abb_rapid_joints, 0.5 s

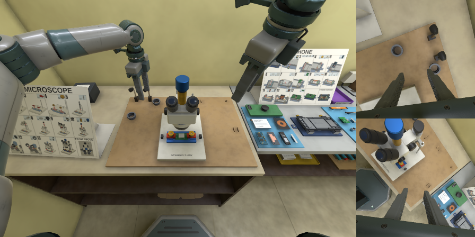R joints 131 44 -98 130 -66 86 39, 450 -179 323, 22 1 -98, 68 -71 15, 43. L joints 98 29 -96 84 98 -89 -48, 681 165 139, -1 0 -100, 98 -21 -1, 61. Torso joints 618. Base. Head 0 48. Camera 135 0 561, 67 0 -74, 0 -100 0
T_ROB_R: MoveAbsJ [131.5,43.7,-97.9,129.7,-66.5,86.1,39.3], vmax, fine, tool0;
T_ROB_R: g_MoveTo 42.8;
T_ROB_L: MoveAbsJ [98.2,29.2,-96.3,83.9,97.8,-88.7,-47.7], vmax, fine, tool0;
T_ROB_L: g_MoveTo 61.5;
Set_torso [617.9];
Set_base [0.0,0.0,0.0];
Set_head [0.0,47.8];

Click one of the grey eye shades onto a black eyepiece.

T_ROB_R: MoveAbsJ [128.5,57.9,-102.2,121.2,-64.2,96.5,18.5], vmax, fine, tool0;
T_ROB_L: MoveAbsJ [92.2,18.6,-98.7,65.3,95.2,-83.5,-43.8], vmax, fine, tool0;
Set_base [0.1,-0.1,0.0];
Set_head [-0.1,47.8];
